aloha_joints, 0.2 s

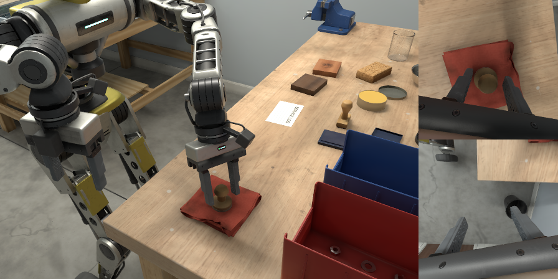R joints 116 70 -104 108 -79 97 -68, 399 -339 166, 0 0 -100, 97 25 0, 75. L joints 89 -14 -101 44 -90 65 -146, 558 -136 40, 26 -19 -95, -43 -90 6, 52. Torso joints 413. Camera 850 -600 569, -46 67 -58, 84 55 -3
[1.552, -0.244, -1.767, 0.761, -1.571, 1.128, -2.541, 0.48, 2.017, 1.225, -1.809, 1.877, -1.372, 1.698, -1.182, 0.68, 0.413]

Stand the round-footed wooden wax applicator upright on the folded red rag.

[1.595, -0.209, -1.752, 0.831, -1.561, 1.156, -2.511, 0.48, 2.018, 1.225, -1.809, 1.879, -1.372, 1.698, -1.180, 0.68, 0.413]
